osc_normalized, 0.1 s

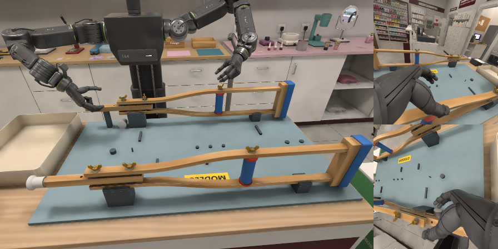R 431 -126 183, -52 79 -32, 61 9 -79, 60, tips 12 3 105, 20 75 106, 6 75 105, -8 34 55, -18 33 50. L 389 363 242, 0 -76 -65, -100 -1 2, 61, tips 13 -2 104, 20 -76 106, 5 -76 105, -9 -34 55, -18 -32 50. Base. Camera 1206 176 551, -83 5 -55, 7 100 -1

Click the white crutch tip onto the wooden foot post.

[0.009, 0.028, 0.001, 0.016, -0.094, 0.070, -0.48, 0.000, 0.000, 0.000, 0.000, 0.000, 0.000, 0.000, 0.000, 0.000, 0.000, 0.000, 0.000, 0.000, 0.000, 0.000, 0.000, 0.000, 0.000, 0.000, 0.000, 0.000, -0.52, 0.000, 0.000, 0.000, 0.000, 0.000, 0.000, 0.000, 0.000, 0.000, 0.000, 0.000, 0.000, 0.000, 0.000, 0.000, 0.000, 0.000, 0.000]
